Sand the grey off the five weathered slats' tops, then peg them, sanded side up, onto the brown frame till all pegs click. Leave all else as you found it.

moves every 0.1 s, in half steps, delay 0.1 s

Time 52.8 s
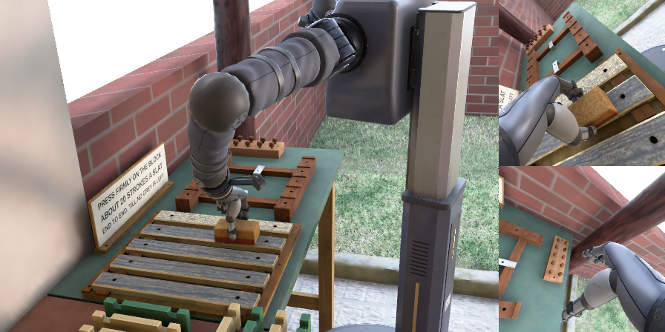C523 R526605672500600500417500555096t515488623i521606624m504606625r487607622l472604602e614580697 L487665537499600500471500404048t517486624i523423625m505424625r490457556l478458551e484564458

L590510473
L576510476
L574510477
L532510488
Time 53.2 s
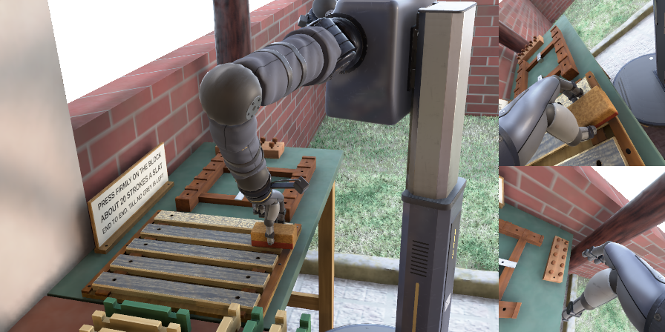C523 R526605671500600500417500555096t515488623i521606624m504606625r487607622l472604602e614580697 L506665531499600500470500404048t517486624i523423625m505424625r490457556l478458551e489560455

L471510506
L435510517
L421510521t500456485
L412510524
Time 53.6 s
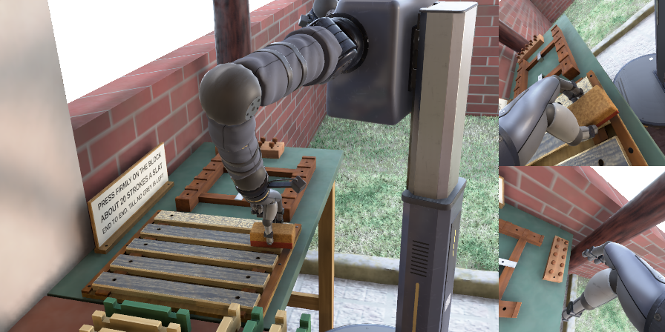C523 R527605671500600500417500555096t515488623i521606624m504606625r487607622l472604602e614580697 L501665533500600500471500404048t519486624i523423625m505424625r490457556l478458551e488560455

L380512533
L347512544
L328512551e441544549
L308514558
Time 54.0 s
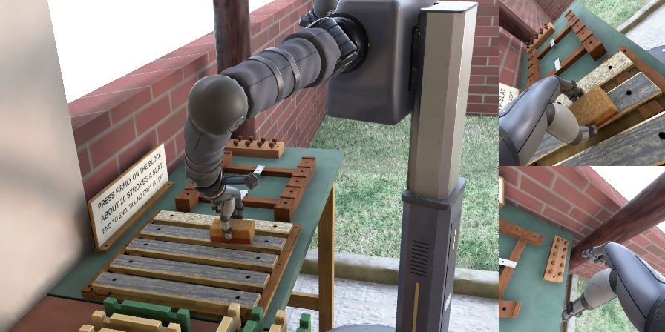C523 R527604671500600500417500555096t515488623i521606624m504606625r487607622l472604602e614580697 L475665541500600500470500404048t519486624i523423625m505424625r490457556l478458551e482565459

L292514562
L303514561
L325514554e433550606
L431514522e472520547
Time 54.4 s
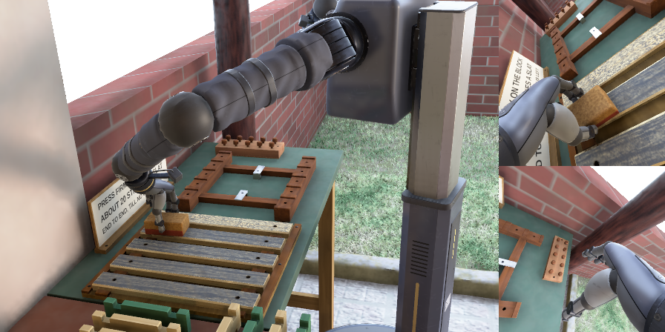C523 R527605671500600500417500555096t515488623i521606624m504606625r487607622l472604602e615579697 L434665553501600500470500405048t519486624i523423625m505424625r490457556l478458551e467576476

L562514480e523486462
L655514450e555462413
L698512434e569452406
L704512434
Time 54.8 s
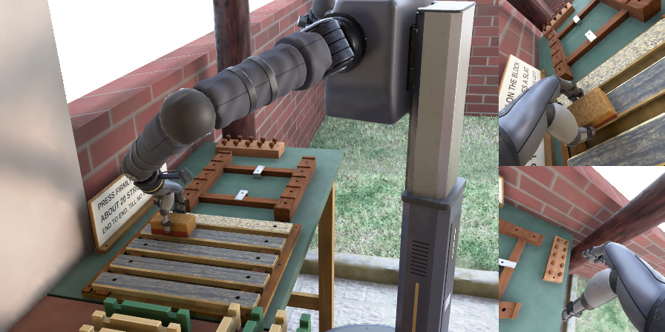C523 R526605672500600500417500555096t515488623i521606624m504606625r487607622l472604602e614579697 L449665549499600500471500404048t514486624i523423625m505423625r490457556l478458551e469574473

L688512444
L672512449
L649510455
L608510464
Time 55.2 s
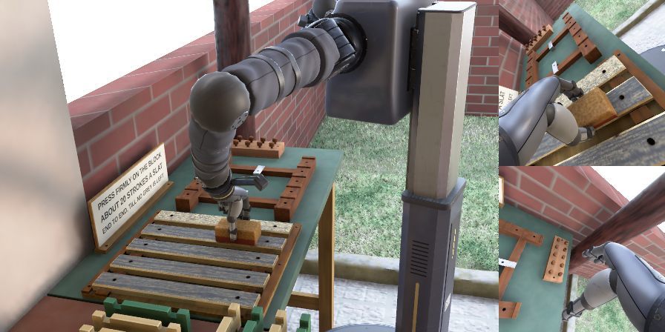C523 R526605672500600500417500555096t515488623i521606624m504606625r487607622l472604602e614580697 L488665537499600500471500404048t513486624i523423625m505423625r490457556l478458551e484564458

L578510475
L567510479
L564510479
L554508481
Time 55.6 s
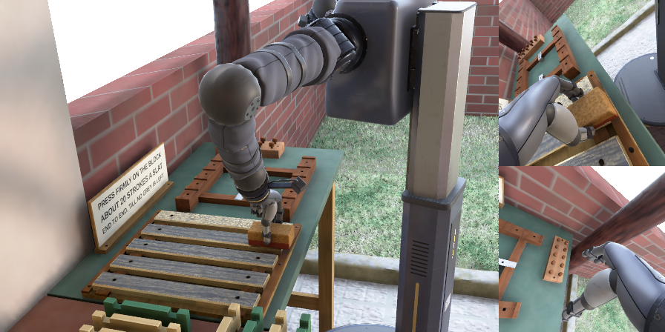C523 R526605672500600500417500555096t515488623i521606624m504606625r487607622l472604602e614580697 L505665532499600501470500404048t513486624i523423625m505423625r490457556l478458551e488560455

L511510494
L462510510
L435510517
L428510519
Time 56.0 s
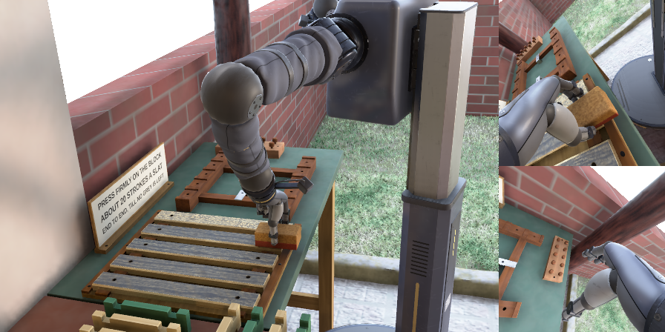C523 R527604671500600500417500555096t515488623i521606624m504606625r487607622l472604602e614580697 L505665532500600500471500404048t516486624i523423625m505423625r490457556l478458551e489560455

L426510520
L398512528
L358512541
L332512549
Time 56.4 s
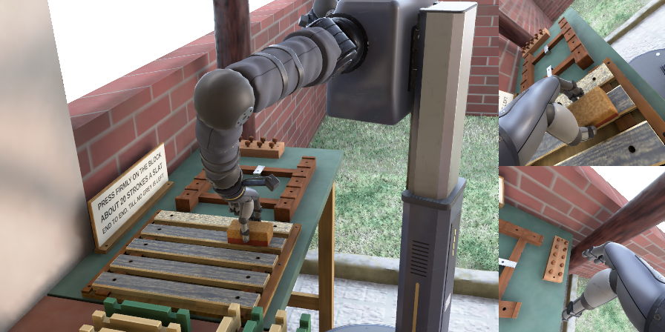C523 R527604671500600500417500555096t515488623i521606624m504606625r487607622l472604602e614580697 L486665537500600500470500404048t516486624i523423625m505423625r490457556l478458551e485563457

L312512556
L294514562e426562581
L299514563e424562599
L315514556e432556605
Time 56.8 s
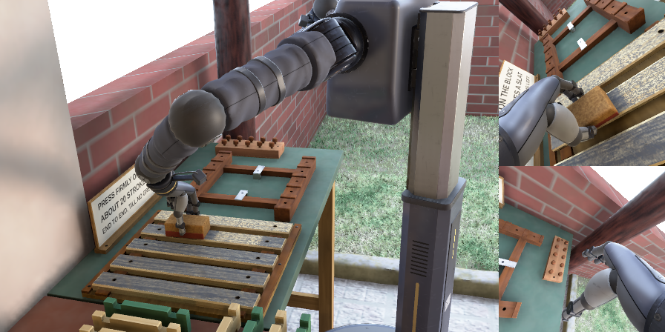C523 R527604671500600500417500555096t515488623i521606624m504606625r487607622l472604602e614579697 L446665549500600500470500405048t517486624i523423625m505424625r490457556l478458551e473574469

L393514534
L524514491
L623512459
L675512443
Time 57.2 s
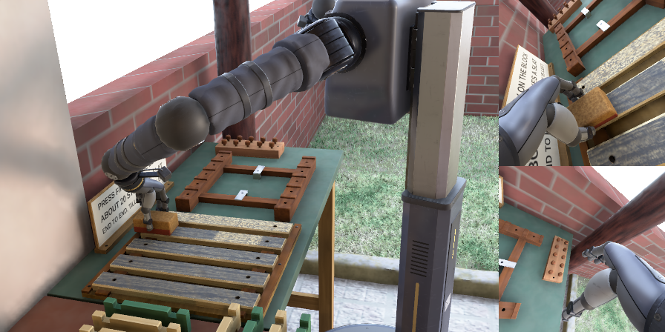C523 R526605672500600500417500555096t515488623i521606624m504606625r487607622l472604602e615579697 L435665553499600500471500404048t514486624i523423625m505423625r490457556l478458551e466579479

L672512446t507456486
L604510469
L535510491
hold
